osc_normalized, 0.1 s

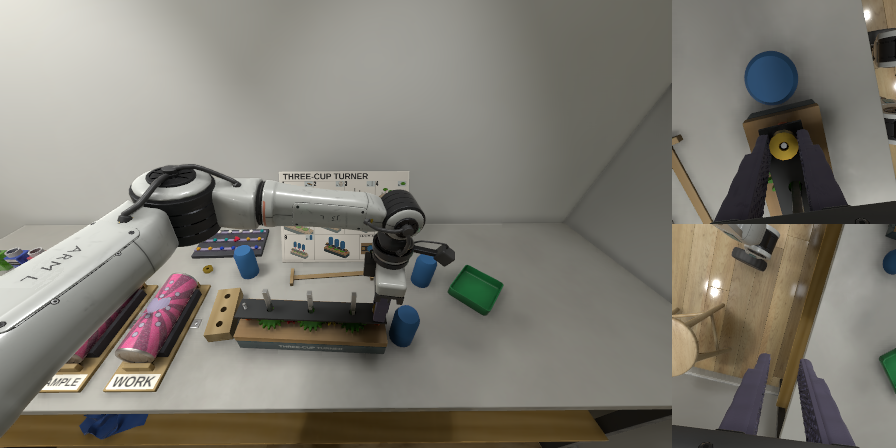R 269 -350 329, 0 0 -100, 96 28 0, 30. L 448 -35 116, 0 0 -100, -100 -3 0, 29. Base. Head 10 38. Camera 155 14 574, 78 13 -61, 17 -99 0

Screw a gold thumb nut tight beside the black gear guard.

[0.000, 0.000, 0.000, 0.000, 0.000, 0.000, 0.53, -0.006, -0.001, 0.000, 0.006, -0.001, -0.327, 1.00, 0.000, 0.000, 0.000, 0.000, 0.000]
